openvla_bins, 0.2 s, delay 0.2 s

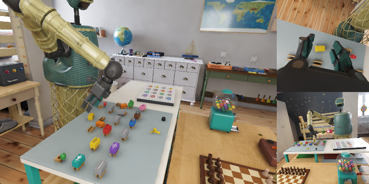R -244 65 823, -57 71 42, 31 -29 91, 60. Base. Camera 441, 5 -94 -34

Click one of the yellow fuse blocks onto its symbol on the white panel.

131 130 128 134 100 145 136 128 128 128
